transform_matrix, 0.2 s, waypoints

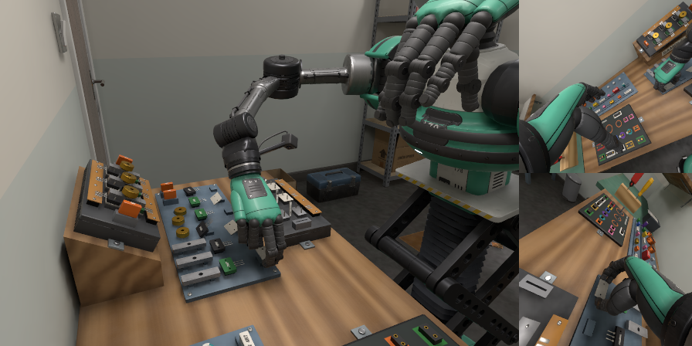R 532 41 33, 0 1 -100, 3 100 1, 35, tips 15 20 124, 23 70 125, 6 70 125, -9 40 60, -21 40 54. L 432 243 319, 0 0 -100, -100 0 0, 96, tips 15 12 123, 21 -106 124, 4 -106 125, -13 -107 122, -28 -104 102. Base. Camera 736 500 387, -36 -85 -38, -92 39 0
right matrix: -1.000 0.030 -0.002 0.532 0.030 1.000 0.010 0.041 0.002 0.010 -1.000 0.033; gripper: 0.035; thumb: 0.015 0.020 0.124; index: 0.023 0.070 0.125; middle: 0.006 0.070 0.125; ring: -0.009 0.040 0.060; little: -0.021 0.040 0.054
left matrix: 0.000 -1.000 -0.002 0.432 -1.000 0.000 -0.001 0.243 0.001 0.002 -1.000 0.319; gripper: 0.096; thumb: 0.015 0.012 0.123; index: 0.021 -0.106 0.124; middle: 0.004 -0.106 0.125; ring: -0.013 -0.107 0.122; little: -0.028 -0.104 0.102
base: 0.000 0.000 0.000

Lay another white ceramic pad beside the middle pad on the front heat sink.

right matrix: -1.000 0.031 -0.003 0.525 0.031 0.999 0.011 0.026 0.003 0.011 -1.000 0.069; gripper: 0.021; thumb: 0.015 0.026 0.123; index: 0.023 0.067 0.124; middle: 0.006 0.067 0.124; ring: -0.010 0.041 0.059; little: -0.021 0.041 0.053
left matrix: 0.000 -1.000 -0.001 0.432 -1.000 0.000 -0.001 0.242 0.001 0.001 -1.000 0.319
